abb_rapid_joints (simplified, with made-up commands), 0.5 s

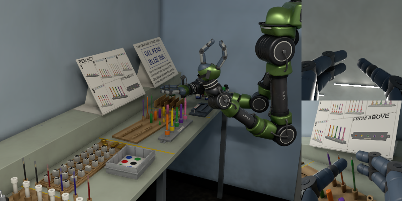R joints -6 10 96 82 -65 18, 680 -2 1012, 87 50 0, 50 -87 0, 14, tips 0 -16 146, 12 15 146, -12 15 146. L joints 39 -17 142 -19 29 42, 279 387 1348, -22 2 98, 95 23 21, 16, tips 0 17 145, 12 -16 146, -12 -16 147. Torso joints 575. Base. Camera -95 1710 1545, 42 -85 -30, -90 -44 0
T_ROB_R: MoveAbsJ [-5.9,10.0,96.2,82.1,-65.2,17.8], v10, fine, tool0;
T_ROB_R: g_MoveTo 13.6;
T_ROB_R: Set_thumb [0.0,-15.8,145.7];
T_ROB_R: Set_index [11.5,15.0,146.3];
T_ROB_R: Set_middle [-11.5,15.0,146.4];
T_ROB_L: MoveAbsJ [39.2,-16.6,142.3,-18.6,28.9,41.9], v10, fine, tool0;
T_ROB_L: g_MoveTo 16.0;
T_ROB_L: Set_thumb [0.0,17.2,145.0];
T_ROB_L: Set_index [11.5,-15.8,146.4];
T_ROB_L: Set_middle [-11.5,-15.9,146.6];
Set_torso [575.0];
Set_base [0.0,0.0,0.0];

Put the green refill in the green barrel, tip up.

T_ROB_R: MoveAbsJ [-5.1,16.7,79.4,88.0,-71.3,6.4], v150, fine, tool0;
T_ROB_R: Set_index [11.5,15.0,146.2];
T_ROB_L: MoveAbsJ [39.3,-16.7,142.4,-18.5,29.0,41.9], v10, fine, tool0;
T_ROB_L: Set_thumb [0.0,17.4,145.1];
T_ROB_L: Set_index [11.5,-16.1,146.5];
T_ROB_L: Set_middle [-11.5,-16.1,146.7];
